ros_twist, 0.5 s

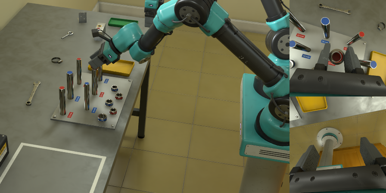R 582 -275 213, 0 0 -100, 0 -100 0, 94. L 752 41 153, 74 10 -67, 13 -99 0, 34. Camera 337 1630 1122, 11 -82 -57, -98 -17 6

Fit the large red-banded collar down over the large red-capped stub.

right_twist: {linear: {x: 0.000, y: 0.000, z: 0.000}, angular: {x: 0.00, y: 0.00, z: 0.00}}
right_gripper: {position: 0.094}
left_twist: {linear: {x: -0.001, y: -0.001, z: -0.020}, angular: {x: 0.00, y: 0.00, z: 0.00}}
left_gripper: {position: 0.030}
